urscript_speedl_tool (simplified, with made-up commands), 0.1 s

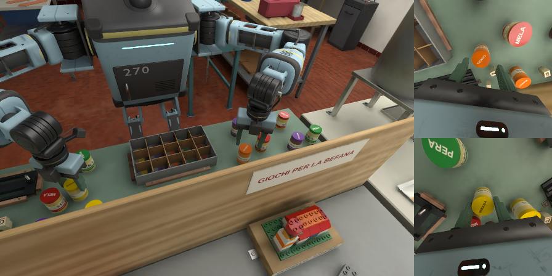R -350 569 349, 0 100 0, 98 0 -18, 46. L 169 533 505, -1 100 -1, 99 1 -16, 61. Base. Camera 631, 4 72 70, 100 -6 0

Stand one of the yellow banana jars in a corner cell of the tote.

right: speedl(in_tool([0.000, 0.000, -0.004, 0.00, 0.00, 0.00]), a=5)
right: rq_move(174)
left: speedl(in_tool([0.000, 0.000, 0.000, 0.00, 0.00, 0.00]), a=5)
left: rq_move(114)
set_base([0.000, 0.000, 0.00])
